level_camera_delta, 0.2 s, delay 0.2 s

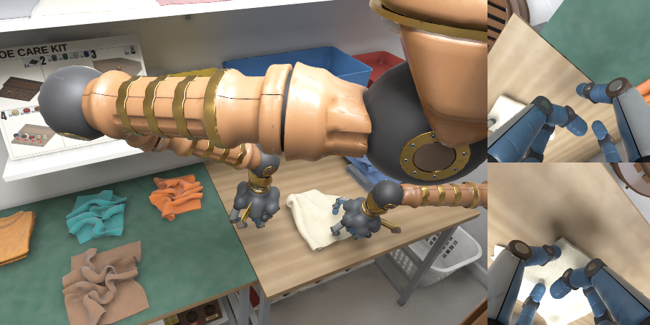R 368 893 711, -14 94 31, -94 -3 -34, 40, tips 0 -30 179, -21 0 142, 0 30 179, -72 0 179. L 35 751 631, -5 99 16, -94 1 -34, 39, tips 0 30 179, -21 0 142, 0 -29 179, -72 0 179. Base. Camera 920, 0 64 77, 100 -1 0

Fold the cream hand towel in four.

R500502499500500500499t500500500i500500501m500500500r500500500 L500500500t500500500i500500500m500500500r500500500 B500500500
